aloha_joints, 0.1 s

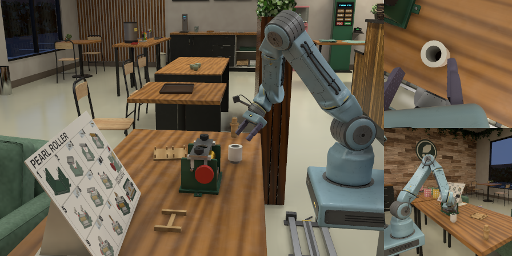R joints -17 35 -66 140 69 84 9, 439 -114 105, 60 35 -72, 50 -87 -1, 72. Torso joints 498. Base. Camera 399 1388 547, 14 -95 -27, -99 -14 0
[-0.300, 0.606, -1.144, 2.444, 1.210, 1.472, 0.163, 1.00, 0.498, 0.000, 0.000, 0.000]

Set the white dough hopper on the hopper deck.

[-0.257, 0.611, -1.107, 2.443, 1.211, 1.489, 0.144, 1.00, 0.498, 0.000, 0.000, 0.000]
